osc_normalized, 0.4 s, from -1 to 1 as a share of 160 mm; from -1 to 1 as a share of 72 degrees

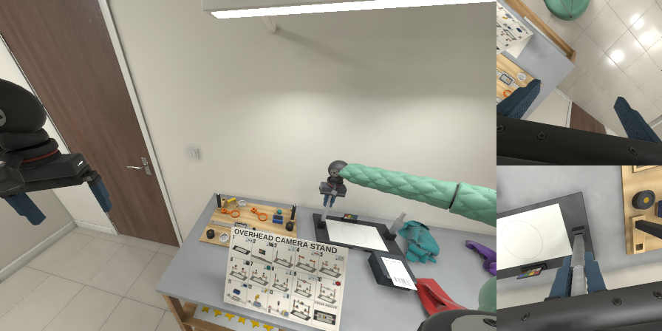R 645 -613 192, 0 0 -100, 49 87 0, 17. L 499 252 538, 0 0 -100, 0 100 0, 110. Base. Camera 148 -29 798, 83 -25 -50, -29 -96 0

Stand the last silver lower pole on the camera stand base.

[0.001, -0.002, -0.023, 0.000, 0.000, 0.000, 0.98, 0.000, 0.000, 0.000, 0.000, 0.000, 0.000, -1.00, 0.000, 0.000, 0.000]
